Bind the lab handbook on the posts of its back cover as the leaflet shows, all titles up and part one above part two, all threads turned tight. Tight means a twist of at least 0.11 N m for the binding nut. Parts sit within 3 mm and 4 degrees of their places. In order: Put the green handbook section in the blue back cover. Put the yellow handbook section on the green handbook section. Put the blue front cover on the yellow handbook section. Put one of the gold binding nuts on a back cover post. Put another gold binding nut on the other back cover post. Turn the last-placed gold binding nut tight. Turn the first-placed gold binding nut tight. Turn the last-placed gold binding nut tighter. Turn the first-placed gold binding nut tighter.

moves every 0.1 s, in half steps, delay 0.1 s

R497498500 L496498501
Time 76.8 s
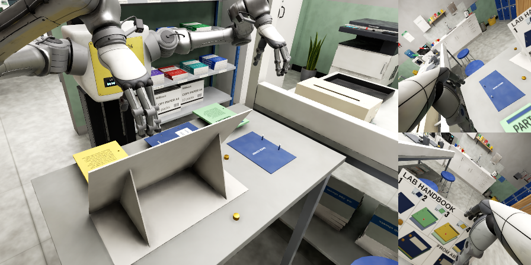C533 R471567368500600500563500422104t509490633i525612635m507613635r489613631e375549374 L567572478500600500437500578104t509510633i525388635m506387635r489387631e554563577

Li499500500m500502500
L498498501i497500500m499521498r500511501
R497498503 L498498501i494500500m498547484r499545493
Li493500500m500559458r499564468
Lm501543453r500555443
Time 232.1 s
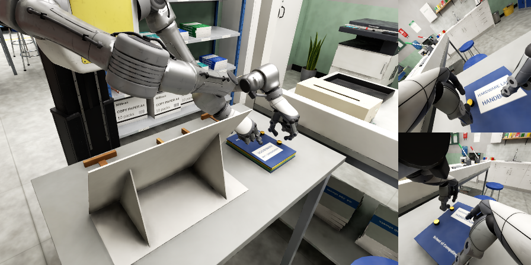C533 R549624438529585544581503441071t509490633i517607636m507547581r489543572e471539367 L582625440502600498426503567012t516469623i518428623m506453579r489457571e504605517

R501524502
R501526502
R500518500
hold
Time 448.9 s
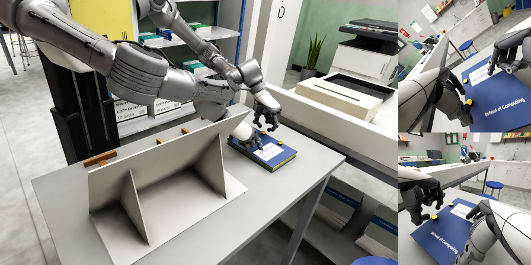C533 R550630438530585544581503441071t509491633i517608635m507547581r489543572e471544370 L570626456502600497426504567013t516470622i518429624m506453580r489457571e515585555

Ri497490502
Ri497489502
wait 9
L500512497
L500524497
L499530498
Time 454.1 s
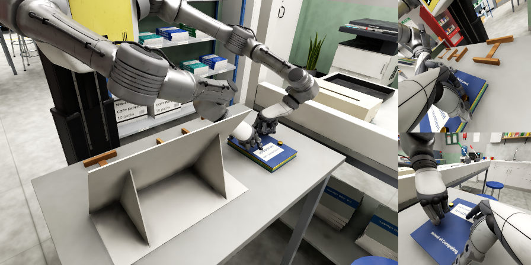C533 R550630438530585544581503441071t509491633i516608635m507547581r489543572e471544370 L571633455496600499597504524005t517464622i518432624m507453574r489456566e544559520

L498500501502406499500t500504500i500497500
L498498504500386500500i499496500
L498498504497382500500i500496499e466498621
L500498503497386500500t500502500m500500501
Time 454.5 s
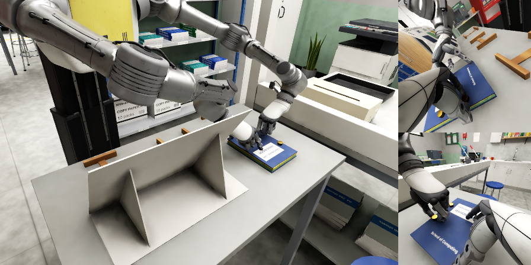C533 R550630438529585544581503441071t509491633i516608635m507547581r489543572e471544370 L571633455498600499556502583010t517467622i518429624m507453574r489456566e540559542

L498500501497390500500i500501500m500500503r500500503
L494500500496396498500i500501501m500500504r500500504e451526576
L493498498496400498500i500499501m500500505r500500505e436568557
L492498497496398498500t500496500i500502500
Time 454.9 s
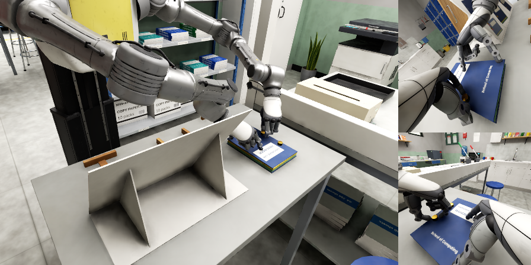C533 R550630438530585544581503441071t509491633i516608635m507547581r489543572e471544370 L571633456499600499494501600011t517469622i518429624m507453577r489457569e534559555

L495500497497390497500t501495500i501505500r500500501
L499498498498404494500
L500498500499436496500t500499500i500505500
L500500497500498497500t500501500i500505500
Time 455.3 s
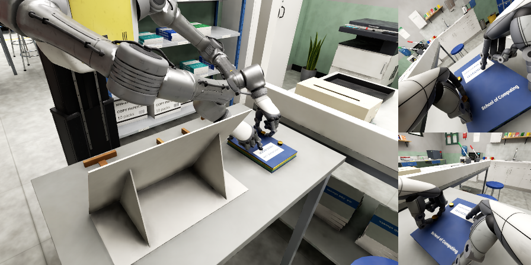C533 R550630438530585544581503441071t509491633i516608635m507547581r489543572e471544370 L571632455501600497432503573006t517466622i519433624m507453580r489457571e518580557

L499502496502562499500i500505500
L502502499502596499500t500499500i500501500
L504500502500600500500t501494498i501503498m500500499r500500499e581378499
L503500503498596501500t501490497i501506497m500500497r500500497
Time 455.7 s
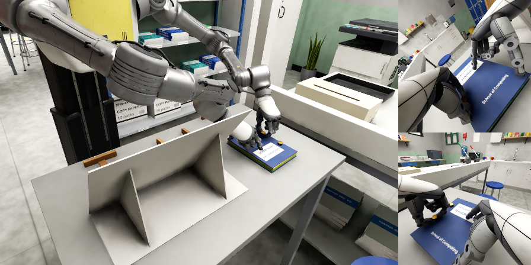C533 R550630438530585544581503441071t509491633i516608635m507547581r489543572e471544370 L570633455501600498468502595006t517467623i519435624m507453580r489457571e525571558

L503498500498596501500t501488497i501509496
L503498500498598501500t501490497m500500496r500500497
L500498497500604503500t501491497m500500497r500500497
L500498497500612503500t501492497m500500497r500500497
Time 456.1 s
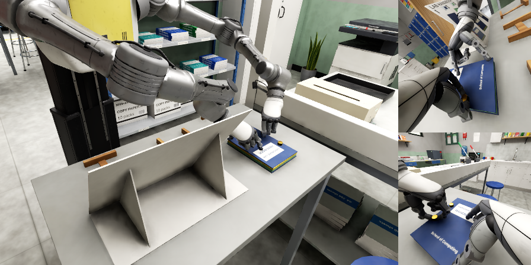C533 R550630438530585544581503441071t509491633i516608635m507547581r489543572e471544370 L571633455500600497544503590003t517463622i518435623m507453575r489456567e538557546

L499498496501618502500t500492498m500500497r500500497
L499498496501618502500t500493498i501509497r500500497
R493520501 L499496498504594502500t500497499i501504498m500500499r500500499
L499498498504560502500t500500499i500501500m500500502r500500502
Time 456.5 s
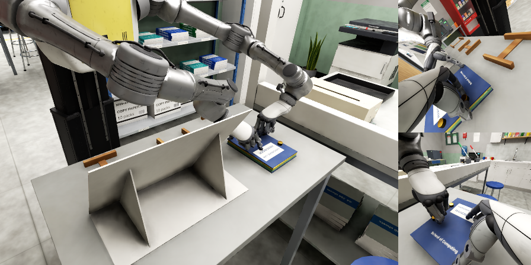C533 R550630438529585544581503441071t509491633i516608635m507547581r489543572e471544370 L570633455497600498594504534003t517463622i518434624m507453573r489456564e544558524

L499498498503530500500t500501500i500500499
Lt500501500i500500499
L500498500502504499500t500501500
Lt500502500i500499500
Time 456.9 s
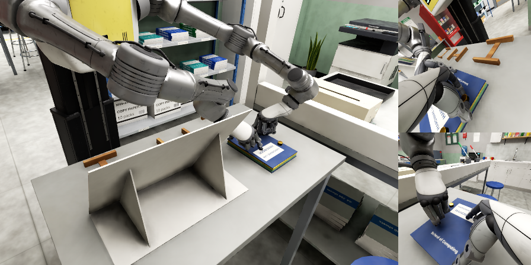C533 R550630438530585544581503441071t509491633i516608635m507547581r489543572e471544370 L571633455497600499598503521006t517464622i518432624m507453575r489456566e544558519

Lt499504500i499497500
hold
Li500498499
Lm500500502r500500502
